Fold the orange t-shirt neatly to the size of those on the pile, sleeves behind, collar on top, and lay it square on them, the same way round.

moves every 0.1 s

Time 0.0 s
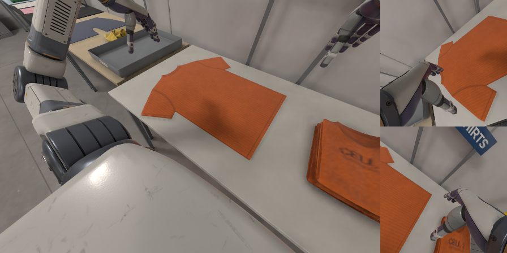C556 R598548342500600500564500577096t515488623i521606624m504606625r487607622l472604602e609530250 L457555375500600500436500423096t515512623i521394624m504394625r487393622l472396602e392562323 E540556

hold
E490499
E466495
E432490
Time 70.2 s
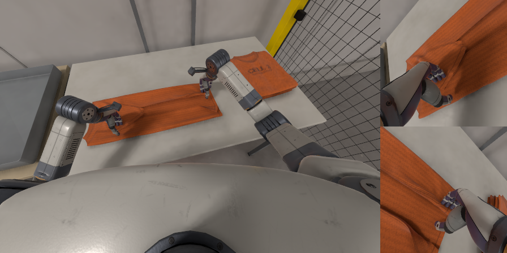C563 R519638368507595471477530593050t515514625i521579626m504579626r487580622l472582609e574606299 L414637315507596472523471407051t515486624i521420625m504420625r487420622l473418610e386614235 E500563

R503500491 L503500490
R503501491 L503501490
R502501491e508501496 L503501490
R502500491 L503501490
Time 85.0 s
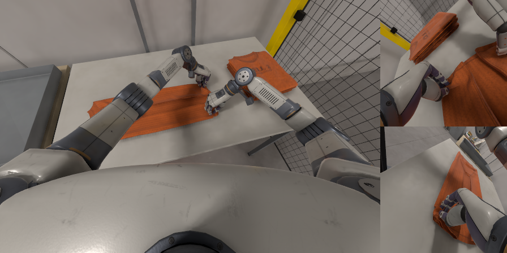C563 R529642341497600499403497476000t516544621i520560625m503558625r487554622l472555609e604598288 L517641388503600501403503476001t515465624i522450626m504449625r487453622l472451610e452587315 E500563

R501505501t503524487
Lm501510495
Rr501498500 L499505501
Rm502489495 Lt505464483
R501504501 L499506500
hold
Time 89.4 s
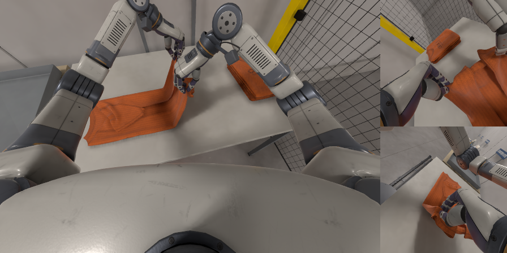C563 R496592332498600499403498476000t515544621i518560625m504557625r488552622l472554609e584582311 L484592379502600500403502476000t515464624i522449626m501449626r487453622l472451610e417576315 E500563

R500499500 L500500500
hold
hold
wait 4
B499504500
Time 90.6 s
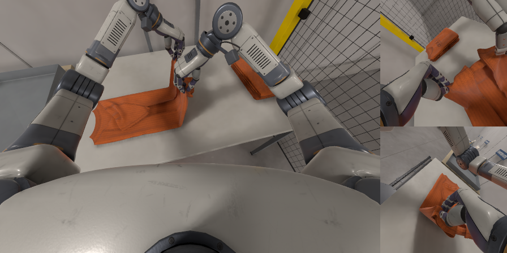C564 R496592332497600499403497476000t515544621i518560625m504557625r488552622l472554609e583582310 L484592379501600500403501476000t515464624i522449626m501449626r487453622l472451610e416576315 E500563

B486555501
B485561501
B484564501
B484564501
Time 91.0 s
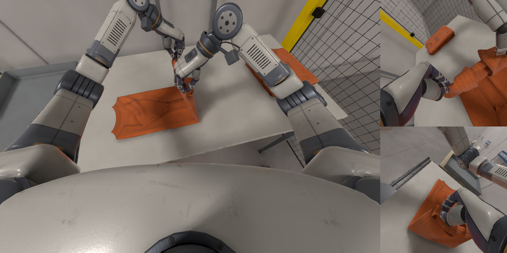C564 R496592332498600499403498476000t515544621i518560625m504557625r488552622l472554609e584582310 L484592379502600500403502476000t515464624i522449626m501449626r487453622l472451610e416576315 E500563

B485563501
B485560501
B486556500
B489547500
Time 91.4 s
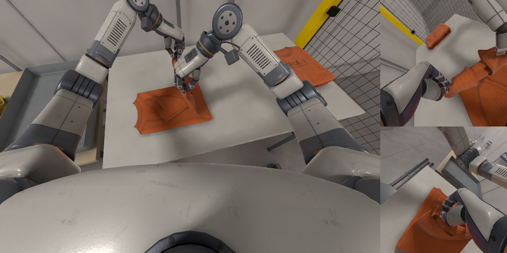C563 R496592332498600499403498476000t515544621i518560625m504557625r488552622l472554609e584582311 L484592379502600500403502476000t515464624i522449626m501449626r487453622l472451610e417576315 E500563

B491538501
B493527501
B496516500
hold
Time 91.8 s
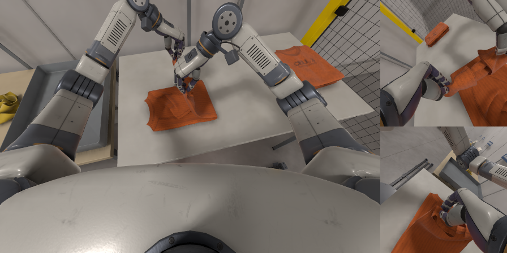C563 R496592332498600499403498476000t515544621i518560625m504557625r488552622l472554609e585582311 L484592379502600500403502476000t515464624i522449626m501449626r487453622l472451610e417576315 E500563

hold
hold
hold
hold
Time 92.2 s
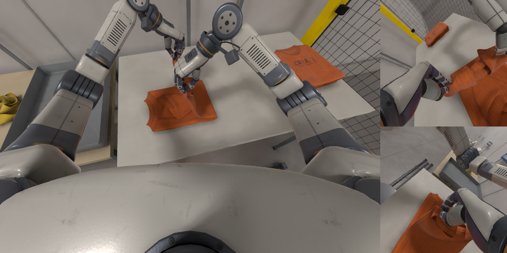C564 R496592332498600499403498476000t515544621i518560625m504557625r488552622l472554609e584582311 L484592379502600500403502476000t515464624i522449626m501449626r487453622l472451610e416576315 E500563

hold
hold
hold
hold
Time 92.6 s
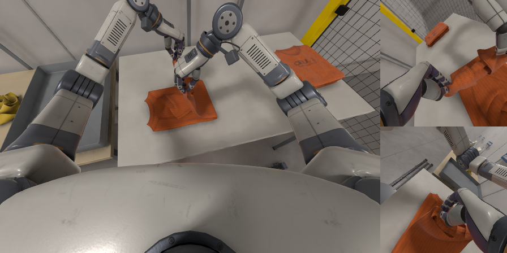C563 R496592332498600499403498476000t515544621i518560625m504557625r488552622l472554609e584582311 L484592379502600500403502476000t515464624i522449626m501449626r487453622l472451610e417576315 E500563

hold
hold
hold
hold
R497502499 L497502499
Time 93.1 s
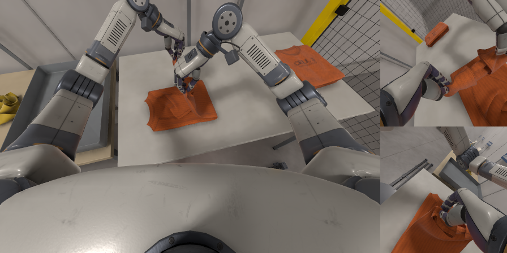C563 R496592332498600499403498476000t515544621i518560625m504557625r488552622l472554609e584582311 L484592379502600500403502476000t515464624i522449626m501449626r487453622l472451610e417576315 E500563

R492504498 L493505498
R489507496 L489507497
R487508496 L487507497
R487508496 L486508497
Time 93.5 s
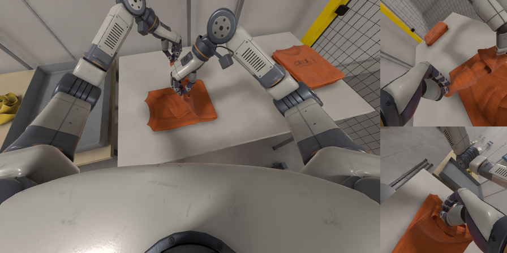C563 R492594331498600499403498476000t515544621i518560625m504557625r488552622l472554609e582583311 L480594378502600500403502476000t515464624i522449626m501449626r487453622l472451610e414578313 E500563

R486508496 L486509497
R485510496 L485511496
R484511495 L485511496
R484513495 L483512496
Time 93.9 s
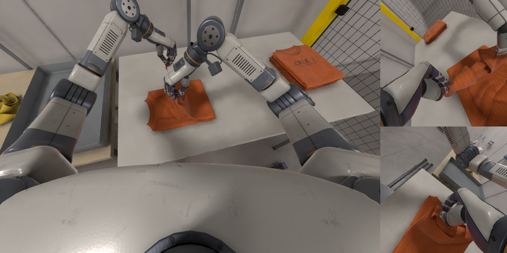C563 R486598329498600499403498476000t515544621i518560625m504557625r488552622l472554609e577585311 L474598377502600500403502476000t515464624i522449626m501449626r487453622l472451610e409580310 E500563

R483513495 L483513496
R483515495 L483514496
R484516495 L484516497
R484518495 L484518497
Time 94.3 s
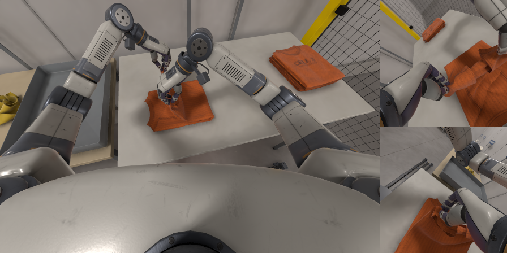C563 R479604327498600499403498476000t515544621i518560625m504557625r488552622l472554609e573589311 L468604375502600500403502476000t515464624i522449626m501449626r487453622l472451610e404584307 E500563

R485518496 L485519496
R486519496 L486519496
R486520496 L486520497
R488521496 L487520497
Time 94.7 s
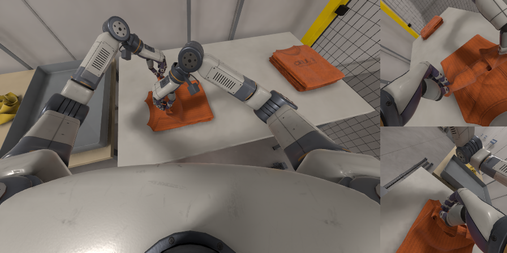C563 R474612326498600499403498476000t515544621i518560625m504557625r488552622l472554609e569592310 L462612374502600500403502476000t515464624i522449626m501449626r487453622l472451610e401587303 E500563

R488520497 L488521497
R490520497 L490520498
R491520497 L491520498
R492520497 L492519499501501500500
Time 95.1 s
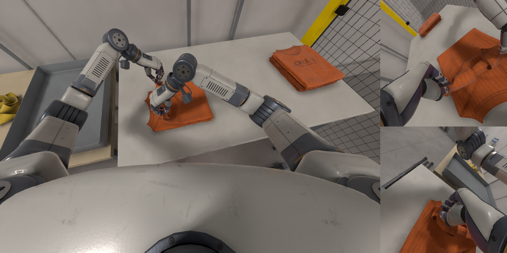C563 R469620325498600499403498476000t515544621i518560625m504557625r488552622l472554609e566596308 L457620373502600500403502476000t515464624i522449626m501449626r487453622l472451610e398590299 E500563

R493519498 L493519499
R493518498 L493518499
R494517498501501500500 L493517498
R495516498 L494515499
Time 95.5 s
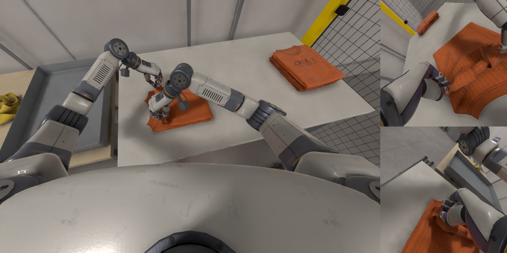C563 R466628324498600499403498476000t515544621i518560625m504557625r488552622l472554609e564599306 L454628373502600501403502477000t515464624i522449626m501449626r487453622l472451610e398593297 E500563

R496514499 L496514499
R497513499 L497513499
R497511499 L497511499
R498506499
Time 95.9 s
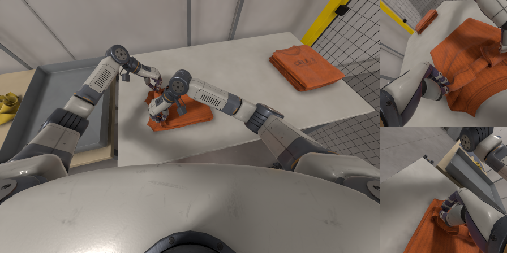C563 R465633323498600500403498477000t515544621i518560625m504557625r488552622l472554609e564601305 L453633372502600501403502477000t515464624i522449626m501449626r487453622l472451610e397595295 E500563

L499502500
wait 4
L501500500
L501500500500500499500
hold
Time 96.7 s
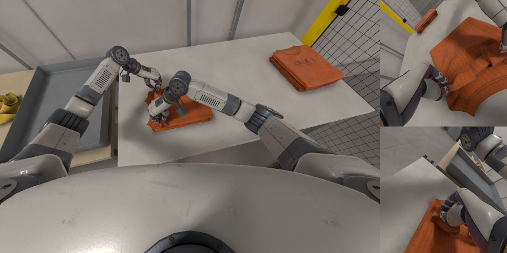C563 R465633323498600500403498477000t515544621i518560625m504557625r488552622l472554609e563602305 L453633372502600501403502477000t515464624i522449626m501449626r487453622l472451610e397595295 E500563

hold
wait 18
Lt505464483
R501500501t503519491i502485495m500493497r500503501l499503501 L501500500t504471487i497517492m503507496r500496500l499496501
R502500501t501497500i503501499m500507499r499513501l497514502 Lt501494497i499497499m502491499r499484502l497484502
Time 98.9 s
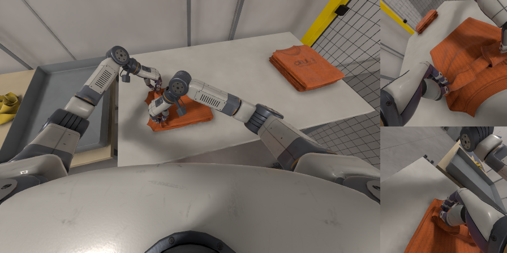C563 R465633323498600500403498477000t516544621i519560625m504557626r488553622l472556610e563602305 L453633372503600501403503477000t514463624i521448626m502449626r487451622l472449610e397595295 E500563

R502500501t499474504i502517501m500516500r500523501l499526501 L502500501t501517501i500476501m501474501r498473501l499471501
Rt499467503i501519500m500520500r500524500 L502500501t501526500i500474500m501474500r500469499l501471499
R501499501t499470502i500521500l501515499 Lt500528500i499478499m501481499
R502499501t500486500i500510500m500511500r500510499l502508498 L501500500t500514500i499487499m501489499r502489498l502491498
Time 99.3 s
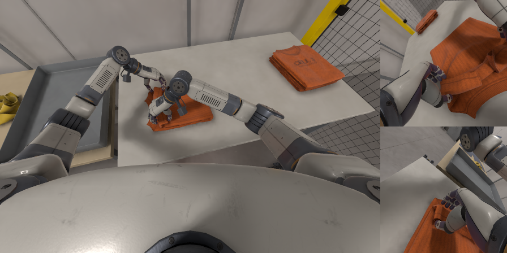C563 R466633324498600500403498477052t515513625i521581625m504578626r487579622l471581610e564602305 L454633372503600501403503477051t515487624i521422626m504422625r487419622l472418610e398595295 E500563

R502500501i500504500 L502500500i500494499l501496499
R502500500 Lm500497500
R502500501t500501500 L502500501t500499500
R502500501
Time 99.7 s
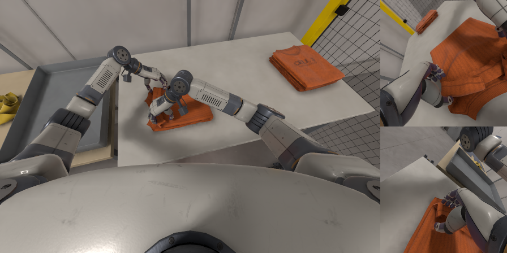C563 R466633324498600500403498477056t515511625i521582626m504582625r487583622l472585609e565602305 L455633373503600501403503477056t515489625i521418625m504417625r488417621l472415609e398595295 E500563

R502500501 L501500501
L501500500
R501500500 L502499500
R502500501
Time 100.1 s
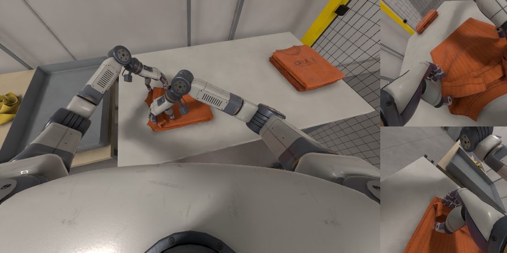C563 R467633324498600500403498477056t515512625i521582626m504582625r487583622l472585609e565601305 L455633373503600501403503476056t515489624i521418625m504417625r488417621l472415609e399595296 E500563

L502500501
R502500501
L502500501
R502499501
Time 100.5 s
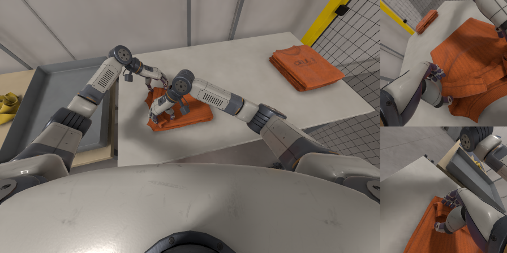C563 R468633324498600500403498477056t515512625i521582626m504582625r487583622l472585609e566601305 L456633373503600501403503477056t515489624i521418625m504417625r488417621l472415609e399595296 E500563

R502499500499499501500 L502499500
hold
R501501500500500500500 L501500500500500501500
hold
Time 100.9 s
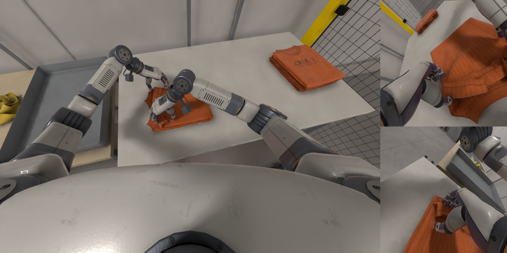C563 R468633325497600499403497476056t515512625i521582626m504582625r487583622l472585609e566602305 L456633373502600501403502476056t515489624i521418625m504417625r488417621l472415609e399595296 E500563

hold
hold
R501502503500500502500 L503501498498500504500
R501503506499500505500 L506502496497500508500
R502504508498500508500 L507502494497500511500
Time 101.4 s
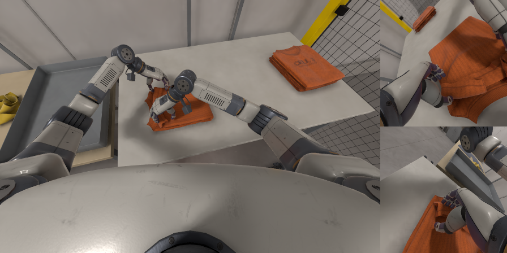C563 R468634326495600499403495476056t515512625i521582626m504582625r487583622l472585609e567602304 L457633372497600499403497477056t515489624i521418625m504417625r488417621l472415609e401595298 E500563

R502504507497500510500 L505503494497500511500
R500504505497500510500 L502503494497500510500
R497503504498500510500 L500503494498500510500
R495503502498500510500 L498503494498500509500
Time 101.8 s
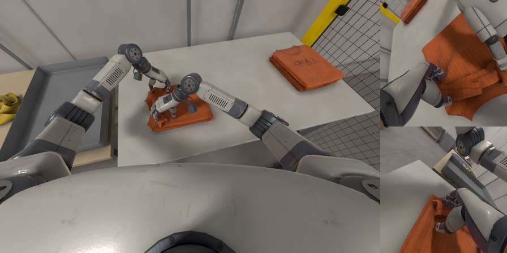C563 R468635328481598495405480477056t515512625i521582626m504582625r487583622l472585609e569606300 L457635370482598495405481477056t515489624i521418625m504417625r488417621l472415609e402593300 E500563

R494503501498500509500 L497503495498500508500e500494504
R493502500498500506500 L495502496498500507500
R491502500499500504500 L493502496499500506500
R491501499 L492501496
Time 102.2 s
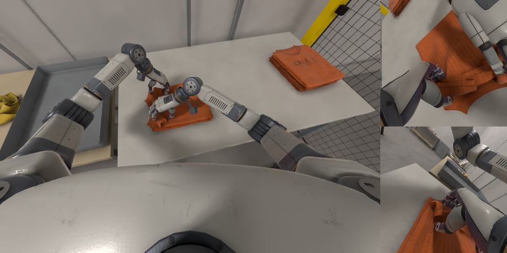C563 R464636328472596493407471477056t515512625i521582626m504582625r487583622l472585609e568609298 L455635368472596493407471477056t515489624i521418625m504417625r488417621l472415609e402591301 E500563

R491500499 L491500497
R491500498 L490500497
R490500498 L490501497
R491500498 L491501498
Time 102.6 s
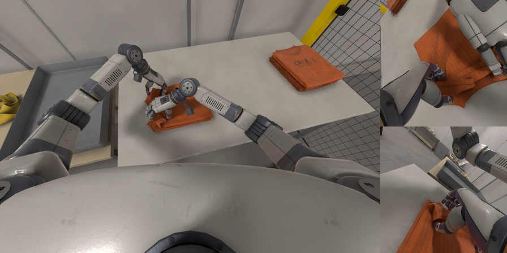C563 R461636327471595493407470477056t515512625i521582626m504582625r487583622l472585609e565609298 L451635367472596493407471477056t515489624i521418625m504417625r488417621l472415609e399591299 E500563

R492499498 L491500498
R492500497 L491500498
R491500497 L491500498
R490500498 L491500498
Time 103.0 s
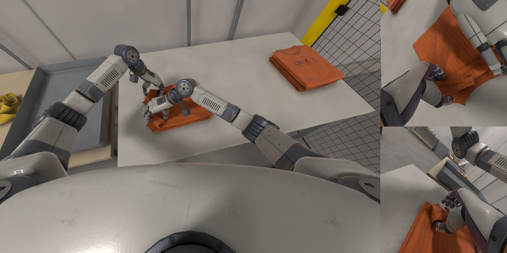C563 R457636326471595493407470477056t515512625i521582626m504582625r487583622l472585609e562609298 L448636366472596493407471477056t515489624i521418625m504417625r488417621l472415609e397591298 E500563

R491500498 L490500498
R491500498 L490500498
R491500498 L491500498
R491500498 L491501497
